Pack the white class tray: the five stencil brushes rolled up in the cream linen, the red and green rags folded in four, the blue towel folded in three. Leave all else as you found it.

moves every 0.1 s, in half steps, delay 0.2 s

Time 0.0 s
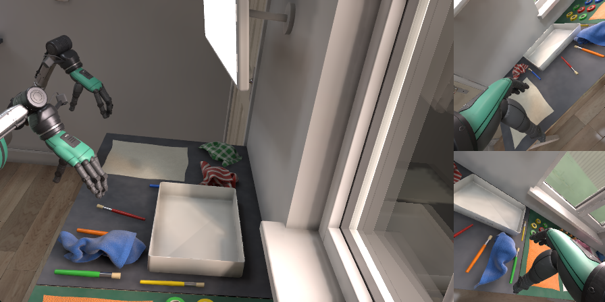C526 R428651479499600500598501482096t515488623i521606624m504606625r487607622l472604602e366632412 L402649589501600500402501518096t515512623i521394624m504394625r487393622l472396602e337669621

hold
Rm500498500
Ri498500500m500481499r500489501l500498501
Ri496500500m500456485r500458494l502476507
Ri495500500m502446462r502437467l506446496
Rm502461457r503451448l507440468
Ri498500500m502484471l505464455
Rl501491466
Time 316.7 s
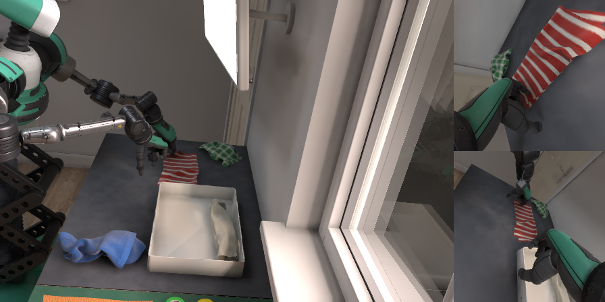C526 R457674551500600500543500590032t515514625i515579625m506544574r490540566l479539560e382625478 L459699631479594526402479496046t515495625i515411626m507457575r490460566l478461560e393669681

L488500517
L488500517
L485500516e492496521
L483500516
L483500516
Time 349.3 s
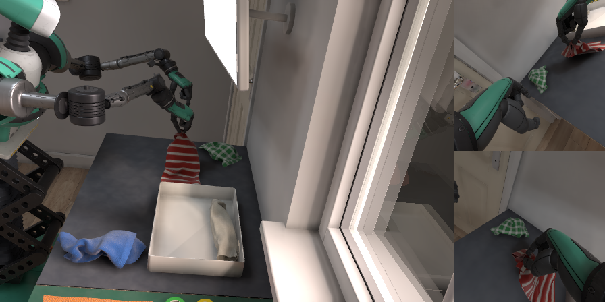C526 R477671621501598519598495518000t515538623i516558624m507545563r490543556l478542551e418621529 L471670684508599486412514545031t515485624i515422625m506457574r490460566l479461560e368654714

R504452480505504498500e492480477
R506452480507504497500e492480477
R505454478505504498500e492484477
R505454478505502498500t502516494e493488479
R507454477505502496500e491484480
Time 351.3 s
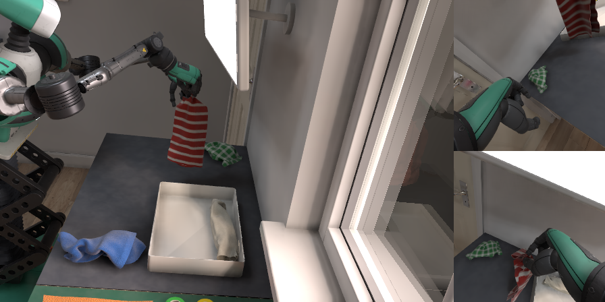C526 R484627595514594532598483505000t515539623i516558624m507545563r490543556l478542551e408607507 L471670684508599486412514545031t515485624i515422625m506457574r490460566l479461560e368654715

hold
hold
hold
hold
hold
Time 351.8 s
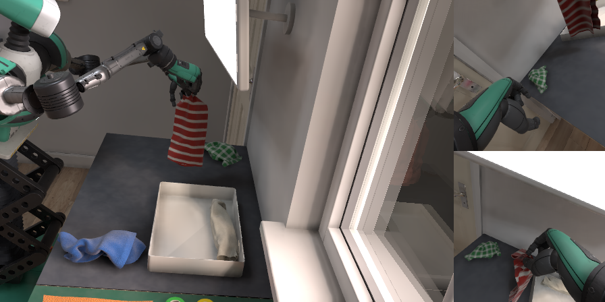C526 R484626594515594532598483505000t515539623i516558624m507545563r490543556l478542551e408606506 L471670684508599486412514545031t515485624i515422625m506457574r490460566l479461560e368653715

hold
hold
hold
hold
hold
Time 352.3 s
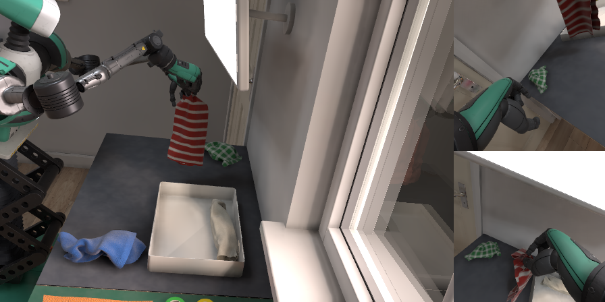C526 R484626594515594532598483505000t515539623i516558624m507545563r490543556l478542551e408606506 L471670684508599486412514545031t515485624i515422625m506457574r490460566l479461560e368653715

hold
hold
hold
R500498500
hold
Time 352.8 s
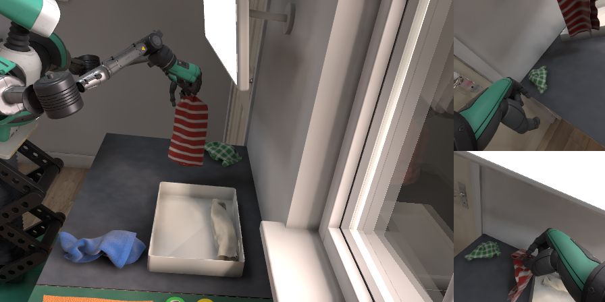C526 R484626594515594532598483505000t515539623i516558624m507545563r490543556l478542551e408606506 L471670684508599486412514545031t515485624i515422625m506457574r490460566l479461560e368653715

hold
hold
hold
hold
R501500484
R503500468
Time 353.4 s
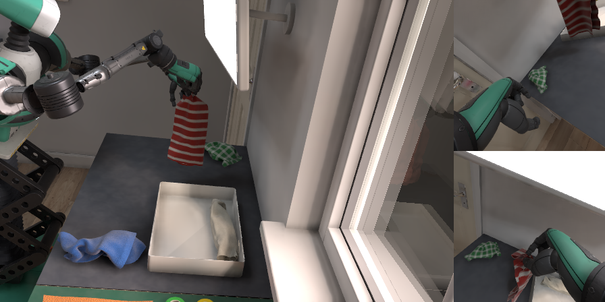C526 R484626594515594532598483505000t515539623i516558624m507545563r490543556l478542551e408606507 L471670684508599486412514545031t515485624i515422625m506457574r490460566l479461560e368653715

R504500456497498499500
R504498452
R504498450498498501500
R505500447498498501500
R506500445e477504469
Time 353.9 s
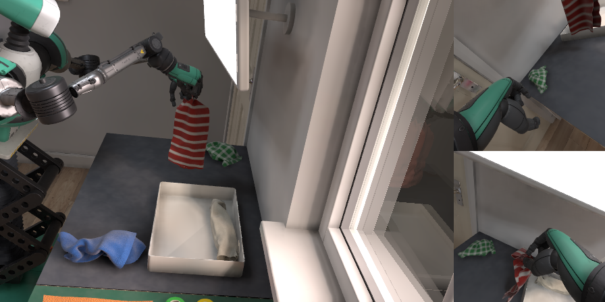C526 R485626584515594531598482506000t515539623i516558624m507545563r490543556l478542551e405608501 L471670684508599486412514545031t515485624i515422625m506457574r490460566l479461560e368653715

R505500443498498501500
R505498443497498499500
R506498445
R504500450498500501500
R503500453498500501500
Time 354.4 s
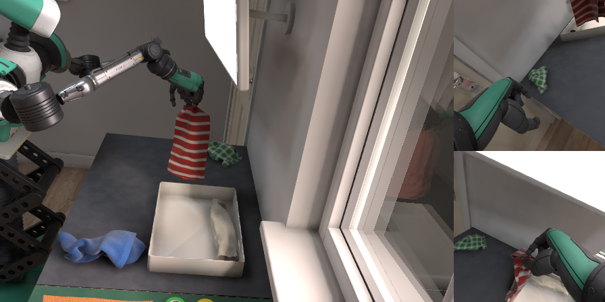C526 R486626569515594530598482508000t515539623i516558624m507545563r490543556l478542551e400610494 L471670684508599486412514545031t515485624i515422625m506457574r490460566l479461560e368653715

R503504454497500499500
R503512459497500499500
R502522462
R503530463498500501500
R504536465496500500500
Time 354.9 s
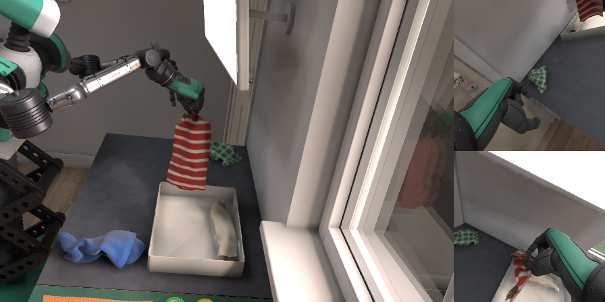C526 R487628557515595528598482508000t515539623i516558624m507545563r490543556l478542551e395613488 L471670684508599486412514545031t515485624i515422625m506457574r490460566l479461560e368653715

R502538466e482506484
R501538464497502499500
R500534462497502499500
R500536462
R502532462498500501500
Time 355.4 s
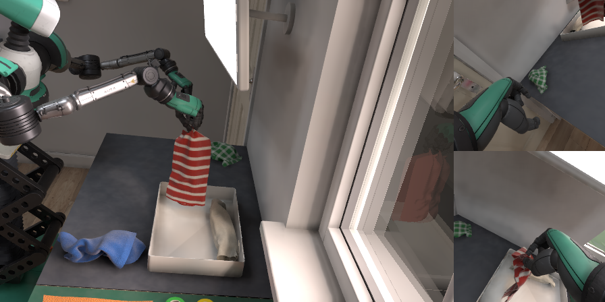C526 R488638547515595526598482508000t515539623i516558624m507545563r490543556l478542551e390616484 L471670684508599486412514545031t515485624i515422625m506457574r490460566l479461560e368653715

R501532460496500502500
R502532462
R501532460498500501500
R501530460496502502500
R501528460
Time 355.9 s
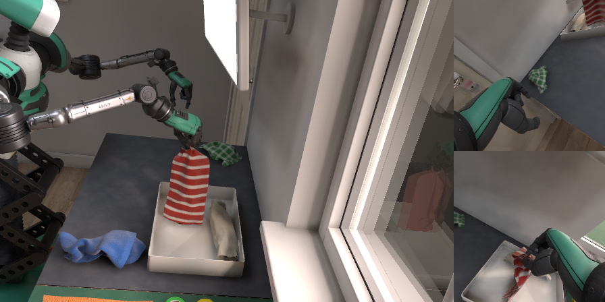C526 R489647537514596524598483509000t515539623i516558624m507545563r490543556l478542551e386620480 L471670684508599486412514545031t515485624i515422625m506457574r490460566l479461560e368653715

R501528460498500501500
R502528455498500501500
R502528455496502502500
R502528455
R502528455498502501500
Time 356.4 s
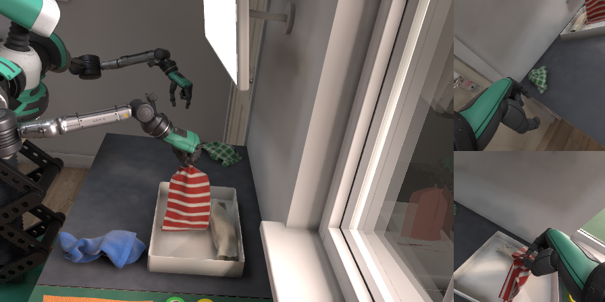C526 R489655525513597522598484508000t515539623i516558624m507545563r490543556l478542551e382622478 L471670684508599486412514545031t515485624i515422625m506457574r490460566l479461560e368653715

R502526455496502502500
R501524453
R501522453498502501500
R503520453497502499500
R502520451496502500500
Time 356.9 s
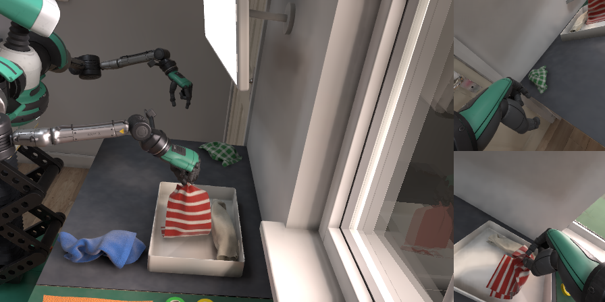C526 R490662513512597519599486507000t515539623i516558624m507545563r490543556l478542551e379625476 L471670684508599486412514545031t515485624i515422625m506457574r490460566l479461560e368653715

R503518448496502502500
R502516446
R501516445496502502500e499496498
R501514445
R502512451498502501500
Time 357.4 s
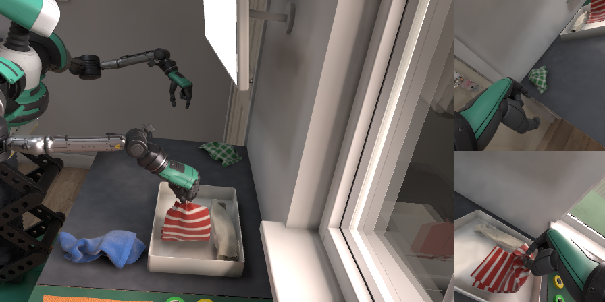C526 R491668499512598517599487506000t515539623i516558624m507545563r490543556l478542551e377626475 L471670684508599486412514545031t515485624i515422625m506457574r490460566l479461560e368653715

R502510457498502501500
R501508464496502502500
R500506480
R499502494
hold
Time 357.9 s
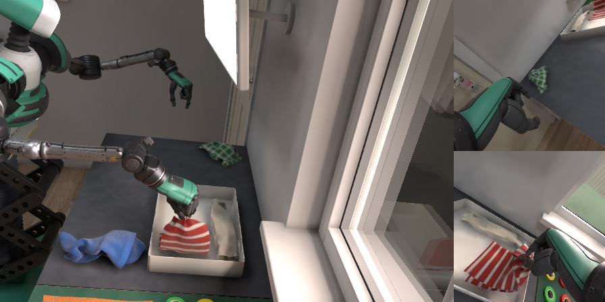C526 R491671487511598514599488504000t515539623i516558624m507545563r490543556l478542551e377626475 L471670684508599486412514545031t515485624i515422625m506457574r490460566l479461560e368653715

hold
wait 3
R501500493
R501500484498500501500
R503500477496502502500
R504502474
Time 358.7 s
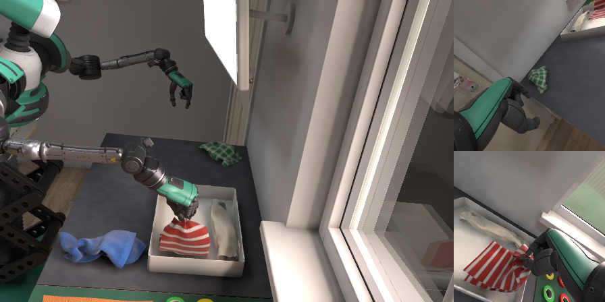C526 R491671486511598514599488505000t515539623i516558624m507545563r490543556l478542551e378626475 L471670684508599486412514545031t515485624i515422625m506457574r490460566l479461560e368653715

R503502479496502502500
R503502488496502502500
R502506495496502502500
R502512499496502502500
R502518504496502502500
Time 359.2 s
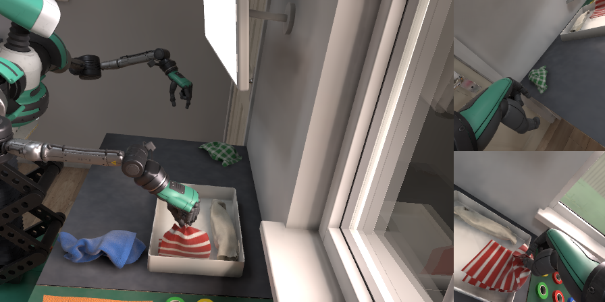C526 R492672481510599511599490503000t515539623i516558624m507545563r490543556l478542551e379626476 L471670684508599486412514545031t515485624i515422625m506457574r490460566l479461560e368653715

R502522505496502502500
R502524505496502502500
R502522505
R502518508498502501500
R501516511496502502500
